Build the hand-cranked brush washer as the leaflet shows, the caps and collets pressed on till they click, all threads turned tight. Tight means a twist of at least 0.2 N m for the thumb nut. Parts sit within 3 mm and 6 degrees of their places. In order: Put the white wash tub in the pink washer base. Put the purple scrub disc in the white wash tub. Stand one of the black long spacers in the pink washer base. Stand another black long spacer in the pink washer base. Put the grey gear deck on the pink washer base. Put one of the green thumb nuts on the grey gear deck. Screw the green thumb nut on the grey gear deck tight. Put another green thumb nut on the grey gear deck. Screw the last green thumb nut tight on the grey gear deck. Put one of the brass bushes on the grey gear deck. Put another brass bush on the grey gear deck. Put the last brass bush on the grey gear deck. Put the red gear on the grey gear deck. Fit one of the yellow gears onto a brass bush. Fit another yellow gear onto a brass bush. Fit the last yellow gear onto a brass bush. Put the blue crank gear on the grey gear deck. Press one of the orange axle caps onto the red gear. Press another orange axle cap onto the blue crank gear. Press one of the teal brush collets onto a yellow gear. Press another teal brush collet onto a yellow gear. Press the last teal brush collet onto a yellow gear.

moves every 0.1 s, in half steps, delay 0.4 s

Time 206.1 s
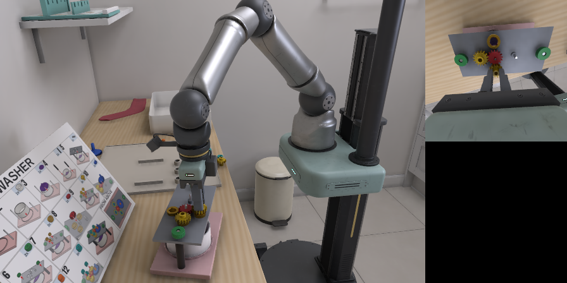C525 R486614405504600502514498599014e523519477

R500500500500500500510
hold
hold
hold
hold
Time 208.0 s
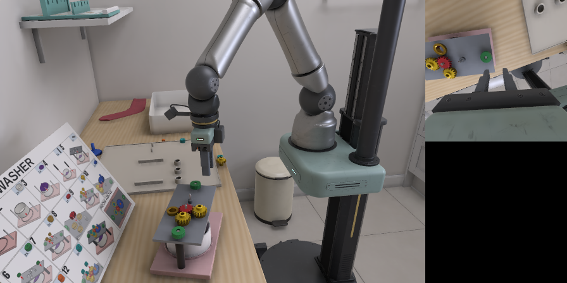C525 R491609439502600501520499598030e537503496

R515514604501504501500
R515514604500504500500
R515516604500506500500
R513518603501506501500
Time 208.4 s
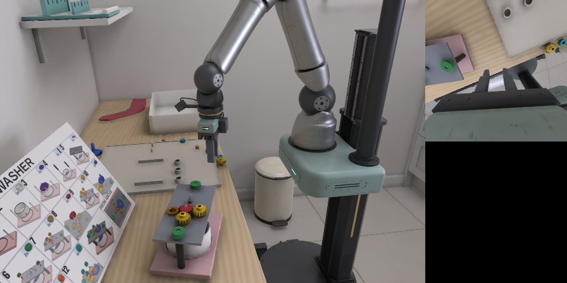C525 R495613463502600500524499597030e546497506

R513520603501504501500
R512528599500504500500
R511538587500504500500
R507552554501504501500
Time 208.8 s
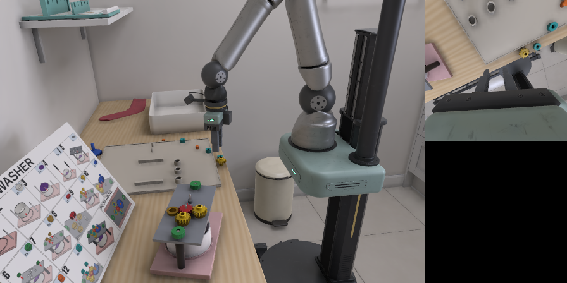C525 R498616486501600500528500596030e555494512

R505560521
R502550504
R500532500500500500500
R500516500
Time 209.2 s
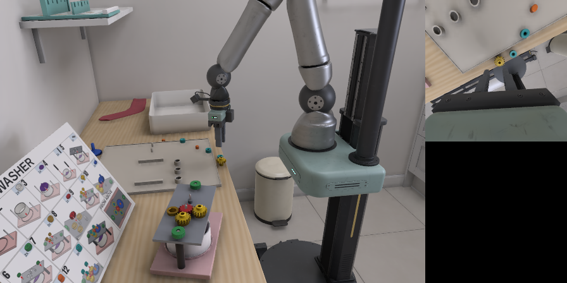C525 R501624506500600500531500595030e556494516

hold
hold
hold
R499510499
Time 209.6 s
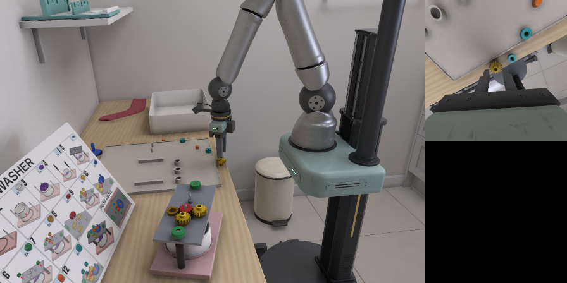C525 R501634508500600500532500595030e547497519

R500520497
R499524499
R500520500
hold
R500502500
